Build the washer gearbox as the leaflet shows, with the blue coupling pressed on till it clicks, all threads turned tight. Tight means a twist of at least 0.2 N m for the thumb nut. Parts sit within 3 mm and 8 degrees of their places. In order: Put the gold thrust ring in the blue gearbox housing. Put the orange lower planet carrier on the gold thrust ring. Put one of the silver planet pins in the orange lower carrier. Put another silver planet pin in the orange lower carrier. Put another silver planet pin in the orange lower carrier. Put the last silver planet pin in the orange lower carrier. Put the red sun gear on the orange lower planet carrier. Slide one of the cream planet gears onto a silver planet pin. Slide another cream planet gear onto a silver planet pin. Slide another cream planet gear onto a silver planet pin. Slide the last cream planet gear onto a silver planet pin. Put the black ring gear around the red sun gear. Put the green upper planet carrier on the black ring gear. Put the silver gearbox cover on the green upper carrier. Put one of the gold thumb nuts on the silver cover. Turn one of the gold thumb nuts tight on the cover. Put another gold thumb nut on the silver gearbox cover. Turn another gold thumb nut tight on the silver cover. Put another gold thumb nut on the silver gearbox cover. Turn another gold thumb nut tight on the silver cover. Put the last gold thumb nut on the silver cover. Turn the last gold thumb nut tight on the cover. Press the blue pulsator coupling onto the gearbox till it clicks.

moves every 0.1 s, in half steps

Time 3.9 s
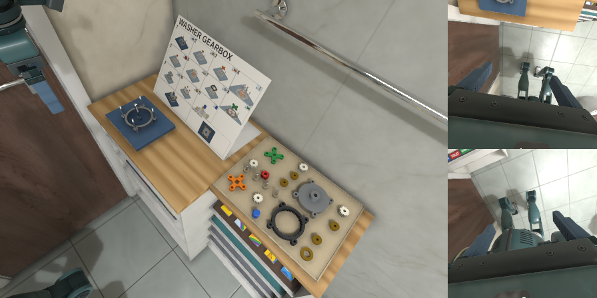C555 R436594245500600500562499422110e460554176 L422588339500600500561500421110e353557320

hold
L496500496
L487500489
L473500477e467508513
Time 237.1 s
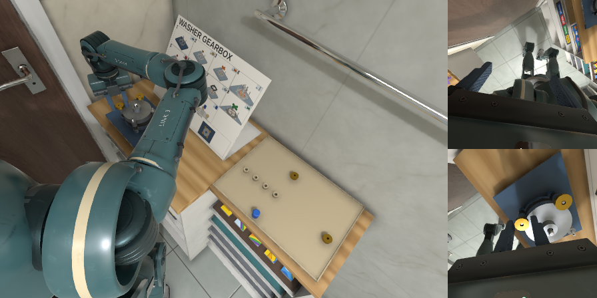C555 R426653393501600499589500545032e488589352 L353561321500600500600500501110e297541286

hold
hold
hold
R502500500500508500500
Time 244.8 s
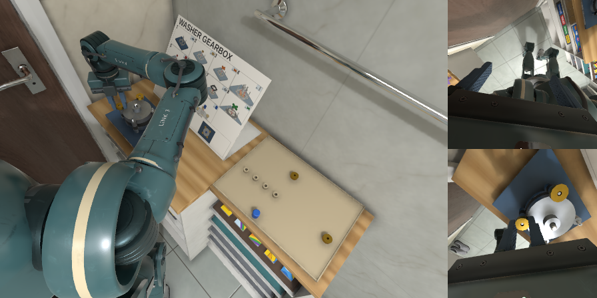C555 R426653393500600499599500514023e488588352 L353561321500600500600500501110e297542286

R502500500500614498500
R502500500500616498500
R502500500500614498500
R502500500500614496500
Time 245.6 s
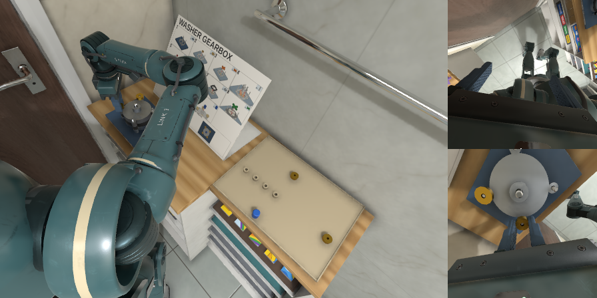C555 R426653393500600500504500400023e488587352 L353561321500600500600500501110e297542286

R502500500498614498500
R502500500498614498500
R502500500498614498500
R502500498498616496500
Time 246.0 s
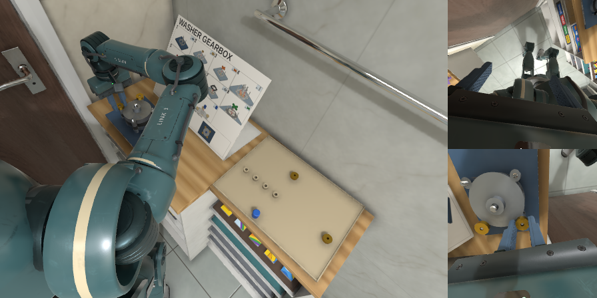C555 R426653393500600500428500431023e488586352 L353561321499600500600501501110e297542286

R502500498498614498500
R502498498500614498500
R502498498500614498500
R502498498500614498500
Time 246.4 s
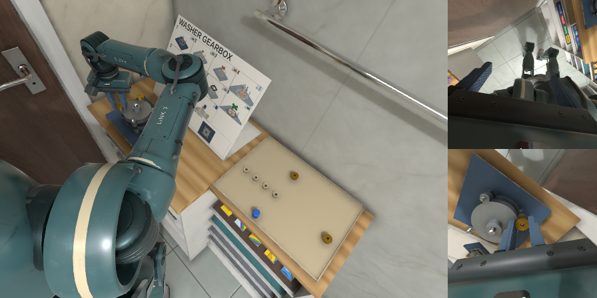C555 R426653393500600500400500497023e487585352 L353561321499600500600501501110e297542286

R502498498498614498500
R502498498498614498500
R502498498498616496500
R500498498498614496500
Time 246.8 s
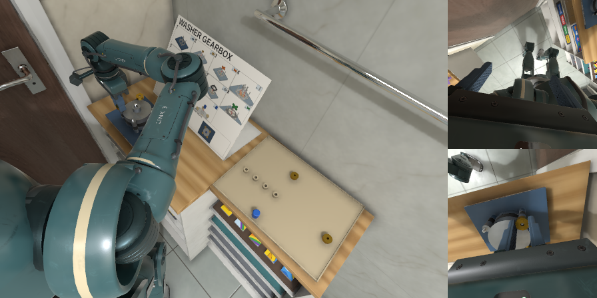C555 R426653393500600500438500579023e487584352 L353561321499600500600501501110e297542286

R500498498500614496500
R500498498500614498500e494486501
R500498498500614498500
R500498500500590498500
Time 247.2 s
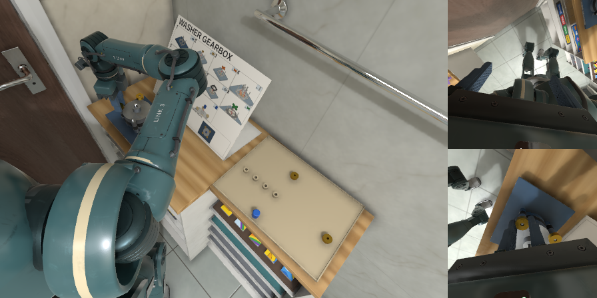C555 R426653393501600500515500599023e486582352 L353561321499600500600501501110e297542286

R500498500498544498500
R500498500500514500500
R500498500500502500500
hold
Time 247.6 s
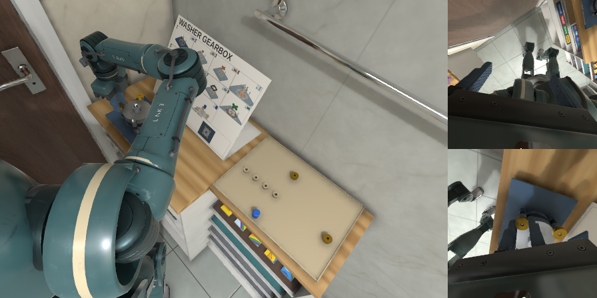C555 R426653393501600499526500596023e486582352 L353561321499600500600501501110e297542286

R500498500500500500510
R500498500500500500509
hold
hold
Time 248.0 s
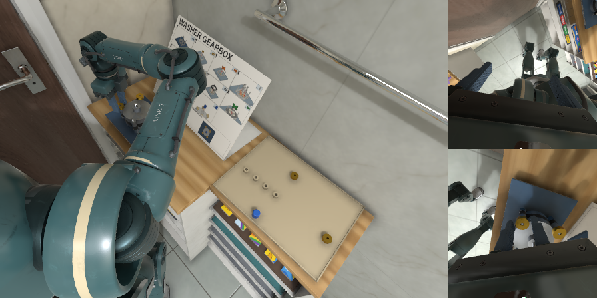C555 R426653393501600499527500596032e486582352 L353561321499600500600501501110e297542286

R500500500500474500500
R500500500500430500500
R500502500498398500500
R500502500498386502500
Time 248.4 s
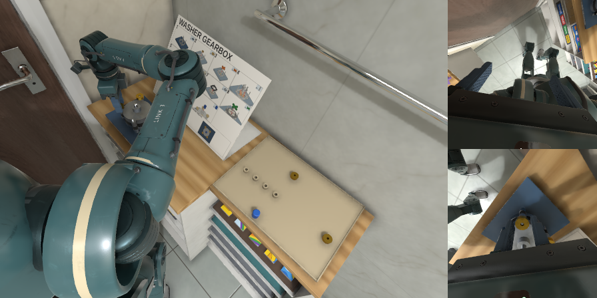C555 R426653393501600499483501599032e486583352 L353561321499600500600501501110e297542286

R500500500500386502500
R502500500500386502500
R500500500500386500500
R500500500500386500500
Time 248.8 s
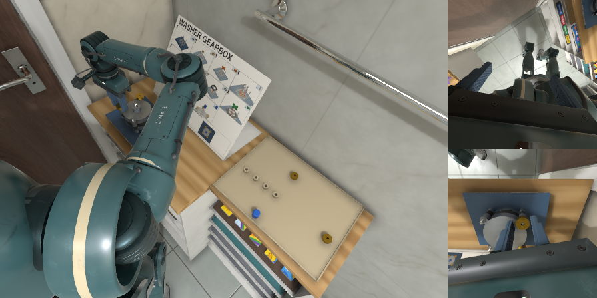C555 R426653393501600499411501545032e487585352 L353561321499600500600501501110e297542286

R500500498500386502500
R500500498500386502500
R500500500500386500500e498496500
R500500500500386500500
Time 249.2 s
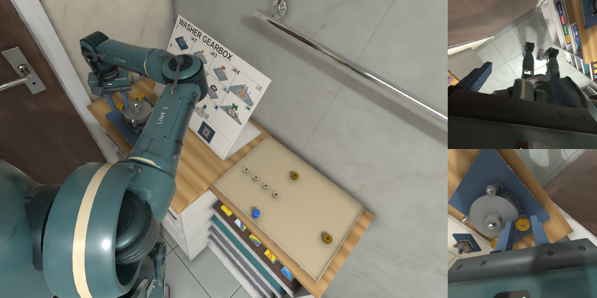C555 R426653393501600500407501464032e487585352 L353561321499600500600501501110e297542286

R500500500500384502500
R500502500498386502500
R500500500498386500500
R498500500500386500500
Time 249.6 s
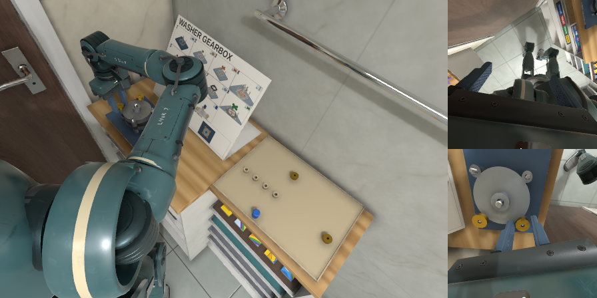C555 R426653393501600499465499406032e487586352 L353561321500600500600500501110e297542286

R498500500500386502500
R500500500500386502500
R502500500500386502500
R502500500500386500500
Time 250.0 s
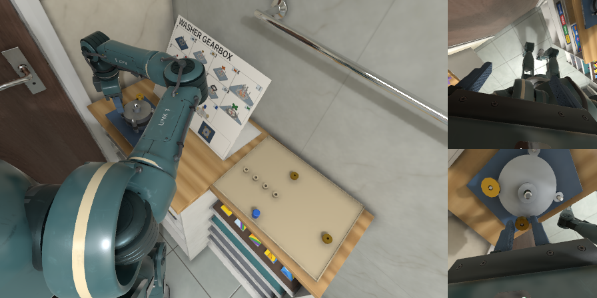C555 R426653393500600500546499411032e488588352 L353561321500600500600500501110e297542286

R500500500498386500500
R498500500498388500500
R500500500500386502500
R500500500500384502500
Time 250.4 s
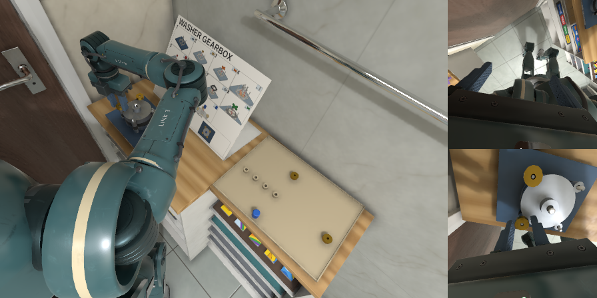C555 R426653393500600499597499474032e488589352 L353561321500600500600500501110e297542286

R500500500500386502500e498494500
R500500500500386500500
R500498500500410500500
R500500500498456500500
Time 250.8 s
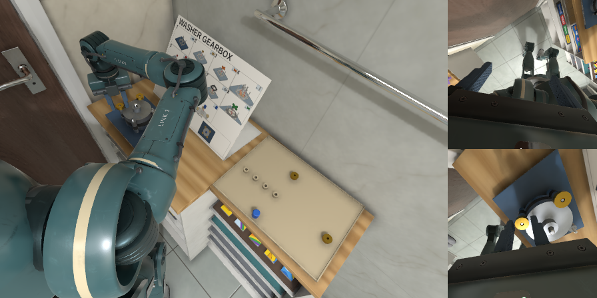C555 R426653393501600499590500543032e488588352 L353561321499600500600501501110e297542286

R500500500498488500500
R500500500
R500500500502500500481
hold
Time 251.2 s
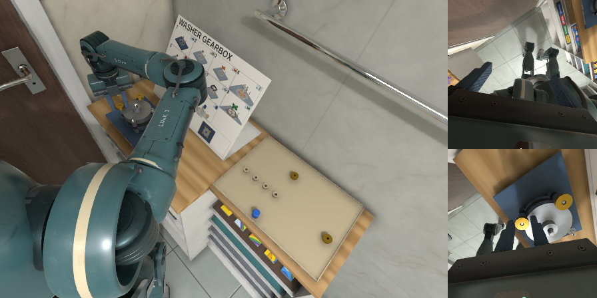C555 R426653393501600499589499545026e487588352 L353561321499600500600501501110e297542286

hold
hold
hold
hold
R500500500500526500500
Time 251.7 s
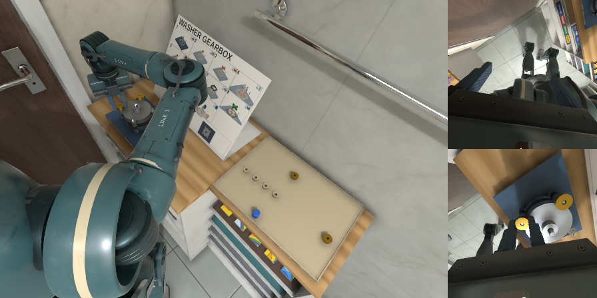C555 R426653393501600499590499543023e488588352 L353561321499600500600501501110e297542286

R500500502500568500500
R500500502500598500500
R502500502500610498500
R502500502500610498500
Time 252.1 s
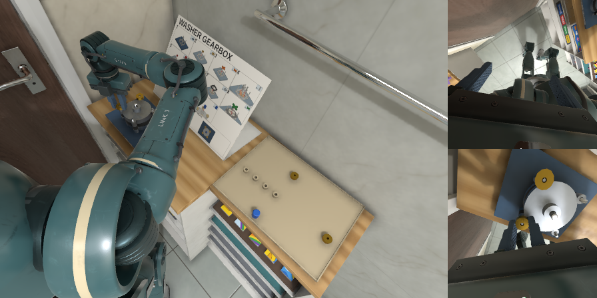C555 R426653393500600499597499475023e488588352 L353561321500600500600500501110e297542286

R502500502500610498500
R502500502500612498500
R502500502500610498500
R502500502500612496500
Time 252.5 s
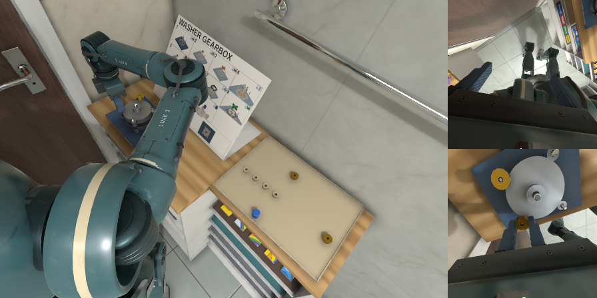C555 R426653393499600499548500412023e488588352 L353561321500600500600500501110e297542286

R504498500500610496500
R504498500500610496500
R504498500500610498500e500490500
R504498500500610498500
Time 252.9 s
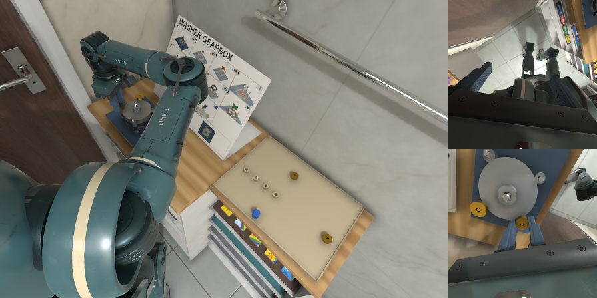C555 R426653393500600500470500404023e488587352 L353561321500600500600500501110e297542286

R504498500500612498500
R504498498498610498500
R504498498498610496500
R504498498498610496500
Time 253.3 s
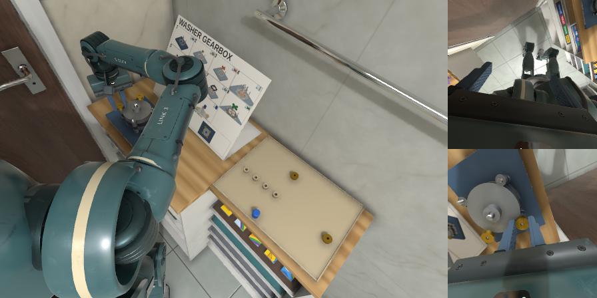C555 R426653393500600500416500446023e488586352 L353561321500600500600500501110e297541286

R502498498498612498500
R502498498500588498500
R502498498500546498500
hold
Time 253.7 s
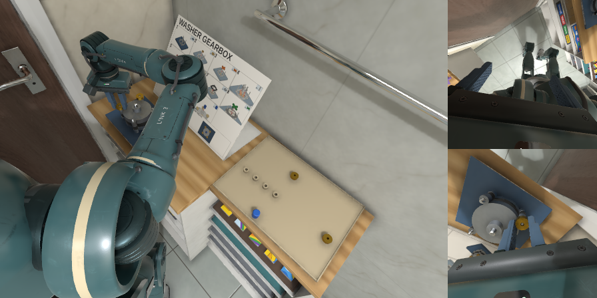C555 R426653393501600500400501502023e487586352 L353561321500600500600500501110e297541286

hold
R502498498500504500510
R502498498500504500508
hold
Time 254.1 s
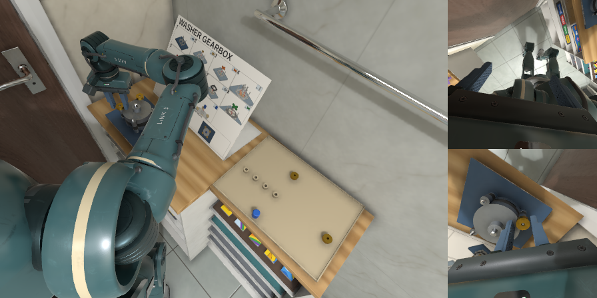C555 R426653393500600500400500503031e488586352 L353561321499600500600501501110e297541286

hold
hold
R500490500
R500478500e498484500
R502456498500498500500e502470498
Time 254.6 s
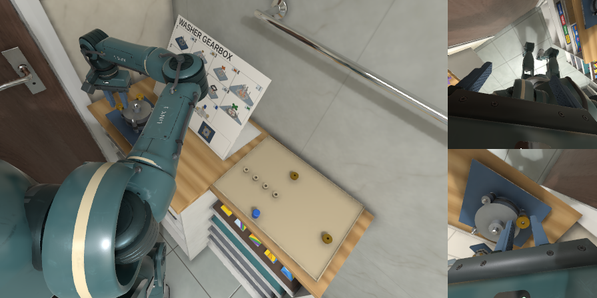C555 R426651393501600500400501504031e488584352 L353561321499600500600501501110e297541286

R509442493500496500506
R536448476500486500500
R566468457498476500500
R585490445498470500500
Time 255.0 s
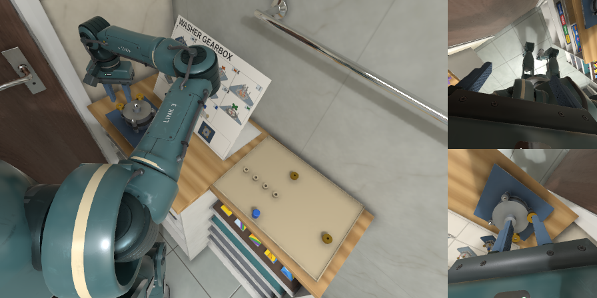C555 R433641388501600500400501494037e496578348 L353561321500600500600500501110e297542286

R592500440500468500500
R594506438500466500500
R594508438500466498500
R594510438498466498500
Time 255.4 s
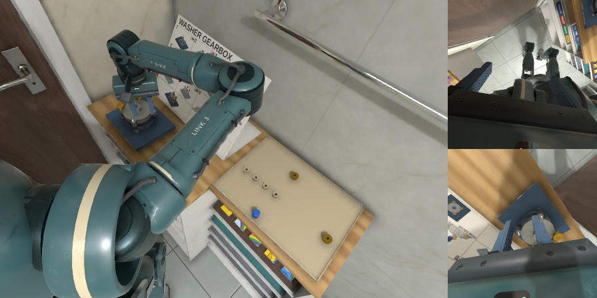C555 R453642375501600500404501470037e517579337 L353561321500600500600500501110e297542286

R594510438498466500500
R594510438498466500500
R592512438500466500500e573510410
R592512438500466498500e563510407
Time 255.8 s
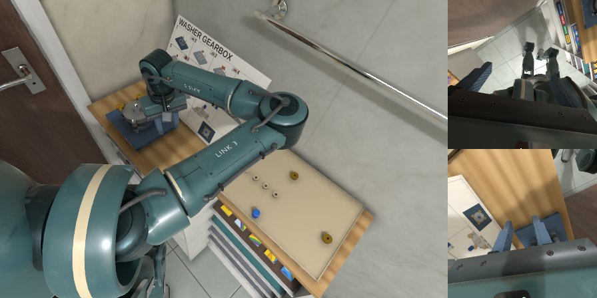C555 R470643363500600500413500450037e535582320 L353561321500600500600500501110e297542286

R592512438498468500500
R592512438498468500500
R594512438500466500500
R594512438500466498500
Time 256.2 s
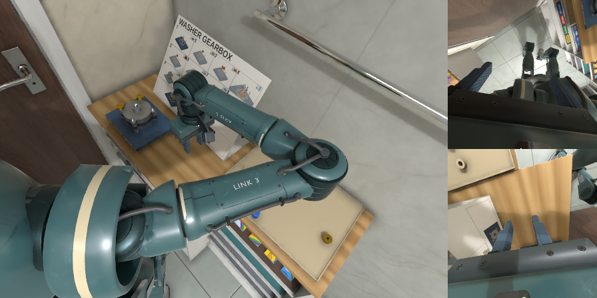C555 R492646349500600500430500428037e546586296 L353561321500600500600500501110e297542286

R594512438500466498500
R592510438498466500500
R592510438498466500500
R592512438500466500500
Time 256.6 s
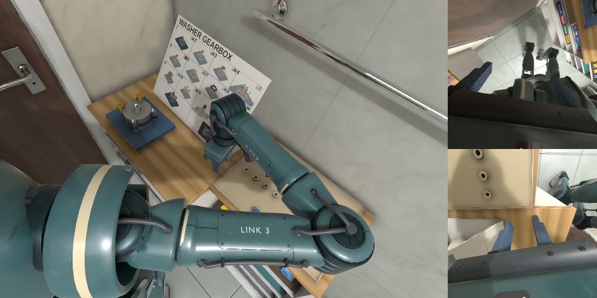C555 R512648335500600500450500413037e549592270 L353561321500600500600500501110e297542286

R592512438500466498500e481526391
R592510438500466498500e474526402
R590512440500466500500
R592512438500466500500
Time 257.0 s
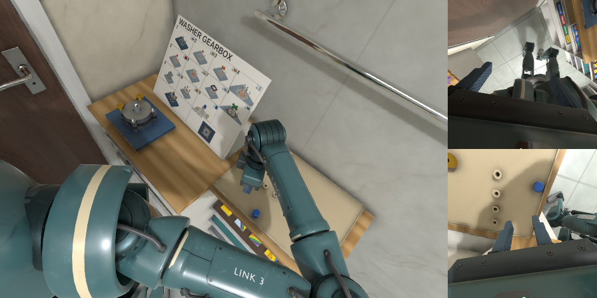C555 R532651322500600500473500404037e544596248 L353561321500600500600500501110e297542286

R592512438500466500500e469506437
R592510440500466500500e473504449
R590510440500466500500e476502458
R590510438500466498500e478500466
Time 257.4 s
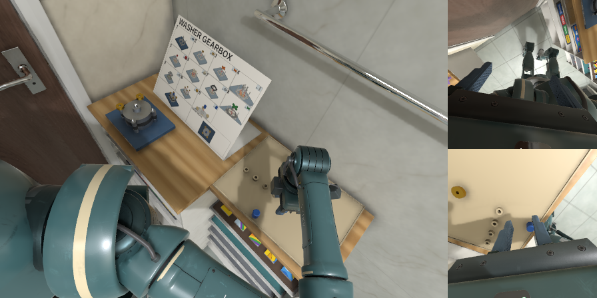C555 R552653309500600500497500400037e537597236 L353561321500600500600500501110e297542286

R590512438500466498500e481502472
R592512438500464498500e486500479
R587516443500466500500e493502491
R570524455500468500500
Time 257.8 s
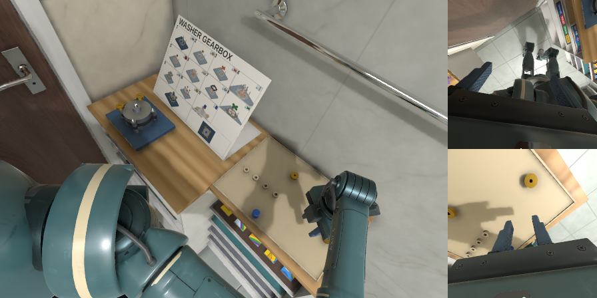C555 R571656296500600500522500402037e534598231 L353561321500600500600500501110e297542286

R549532469500474498500
R528532481500480498500
R511524493500488498500
R502514500
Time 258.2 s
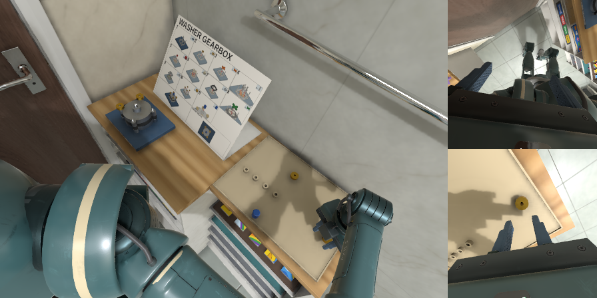C555 R578662292500600500536500407037e534598231 L353561321500600500600500501110e297542286

hold
hold
hold
R502498500500504500500
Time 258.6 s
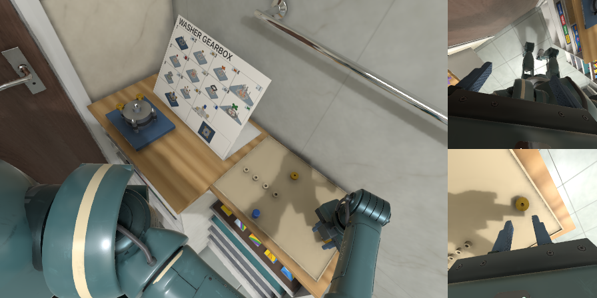C555 R578663292500600500536500407037e534598231 L353561321500600500600500501110e297542286

R504496500500508500500
R506496501500514500500
R510494503500522500500
R514494503500530500500e507506511
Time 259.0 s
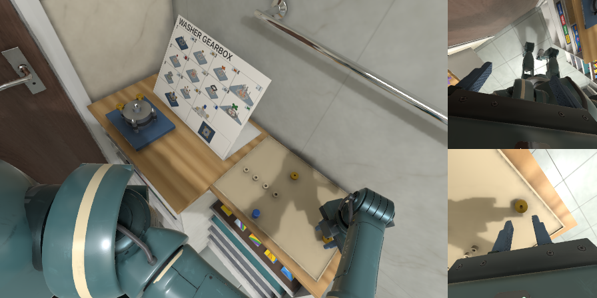C555 R580661292500600500524500403037e535598232 L353561321499600500600501501110e297542286

R518496502500536502500e507506511
R518500502500538502500e507504511
R518502502500538500500e507502511
R514504503500534500500e505504510
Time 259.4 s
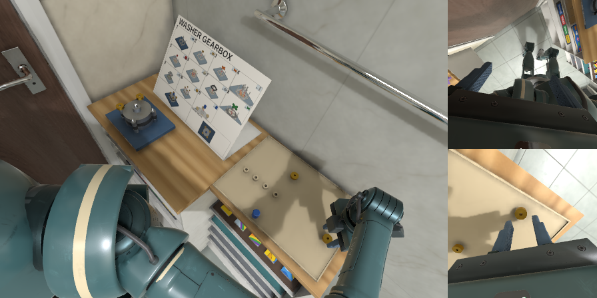C555 R584661293500600500496500400037e536599234 L353561321499600500600501501110e297542286

R512506503500526500500e505506510
R510504501500518500500
R506502501500512500500
hold
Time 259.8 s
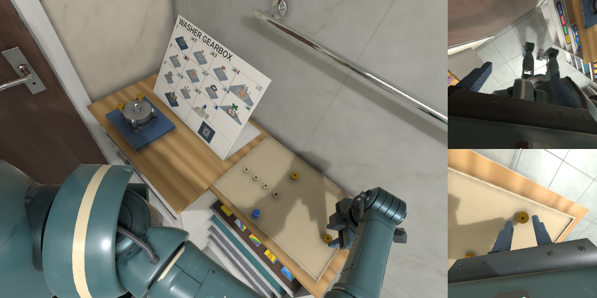C555 R585662293500600500484500401037e537599236 L353561321499600500600501501110e297542286

R500502500
hold
hold
R500506500500500498500
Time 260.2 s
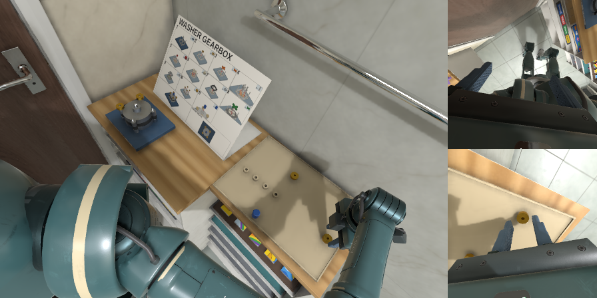C555 R585662293500600500484500401037e537599236 L353561321499600500600501501110e297542286

R500516498
R500524498
R502526500500498498500
R500520500
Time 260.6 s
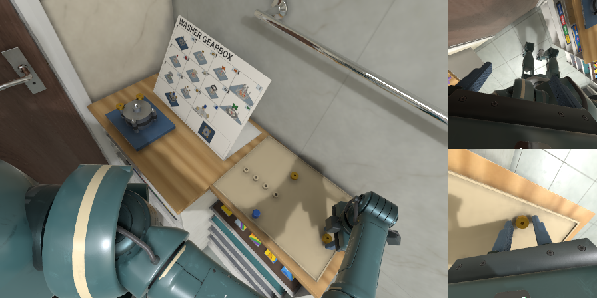C555 R586667293501600500484500401037e537600236 L353561321499600500600501501110e297542286

R500512500500500500500
R500506500
hold
hold
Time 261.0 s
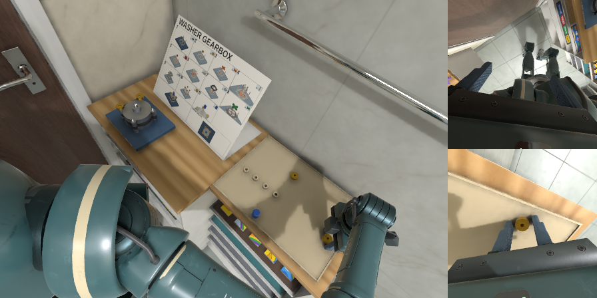C555 R586669293501600500484500401037e537600236 L353561321499600500600501501110e297542286

R500500500500500500476
hold
hold
hold
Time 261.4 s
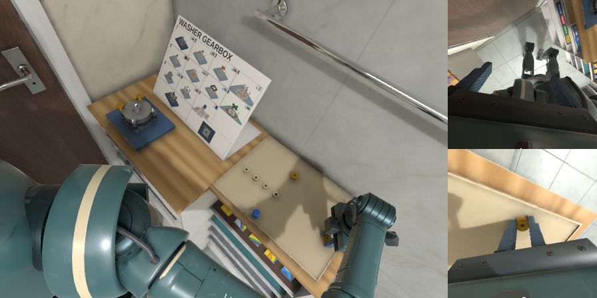C555 R586669293501600500484500401023e537600236 L353561321499600500600501501110e297542286

hold
hold
R500490500
R500476500
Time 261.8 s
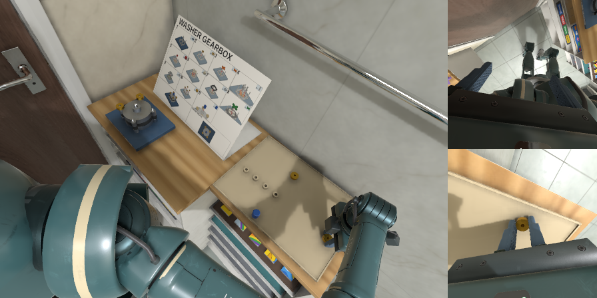C555 R586667293501600500484500401023e537600236 L353561321499600500600501501110e297542286

R498456500e497496494
R496440502500498500500e497494494
R485436512500492500500e497492494
R466442524500486500500
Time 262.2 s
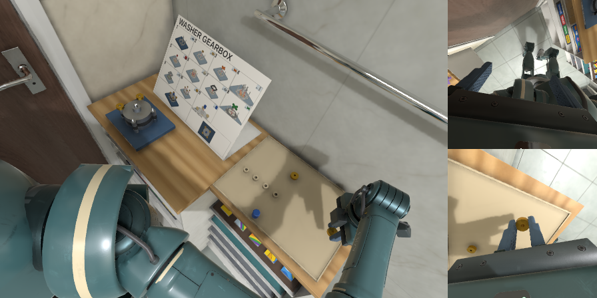C555 R583655295501600500488500401023e537598235 L353561321499600500600501501110e297542286

R442460542498476500500
R424478558500466500500
R412488567500462502500e510498515
R411490568500462502500e515500527
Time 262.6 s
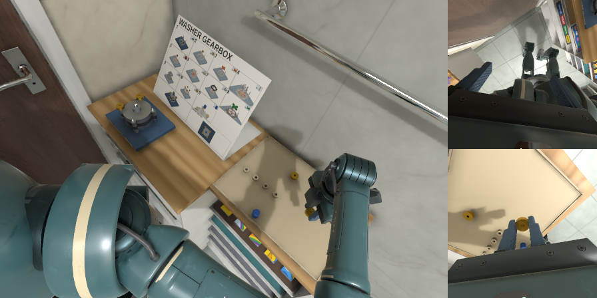C555 R567650307501600500512500401023e538596236 L353561321499600500600501501110e297542286

R411490570500462502500e517502530
R409490568500460500500
R411490568500460500500
R411488570500460502500
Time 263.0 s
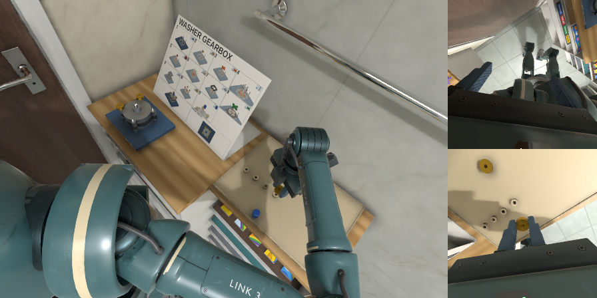C555 R547648321501600500540500409023e542595245 L353561321499600500600501501110e297542286

R411488570500462502500e525496570
R411490568500462500500
R411490570500462500500
R411490568500460502500
